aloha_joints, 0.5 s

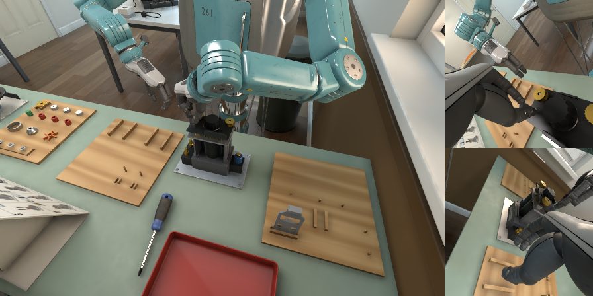R joints 58 46 -71 118 72 -58 -16, 373 -84 143, 0 0 -100, 16 99 0, 43, tips 14 18 124, 21 75 125, 4 75 125. L joints 57 31 -48 92 94 -87 -59, 441 96 203, -2 -10 -100, 29 95 -10, 1, tips 16 -37 124, 16 -61 125, 6 -44 66. Torso joints 349. Base. Camera 785 376 567, -59 -33 -74, -49 87 1
[0.997, 0.538, -0.833, 1.605, 1.640, -1.510, -1.023, 0.01, 0.016, -0.037, 0.124, 0.016, -0.061, 0.125, 0.006, -0.044, 0.066, 1.008, 0.795, -1.245, 2.067, 1.265, -1.010, -0.274, 0.44, 0.014, 0.018, 0.124, 0.021, 0.075, 0.125, 0.004, 0.075, 0.125, 0.349, 0.000, 0.000, 0.000]

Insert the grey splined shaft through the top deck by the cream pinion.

[0.991, 0.538, -0.834, 1.603, 1.637, -1.505, -1.030, 0.00, 0.016, -0.038, 0.124, 0.016, -0.059, 0.125, 0.006, -0.044, 0.067, 1.008, 0.795, -1.245, 2.067, 1.265, -1.010, -0.274, 0.44, 0.015, 0.018, 0.124, 0.021, 0.075, 0.125, 0.004, 0.075, 0.125, 0.349, 0.000, 0.000, 0.000]
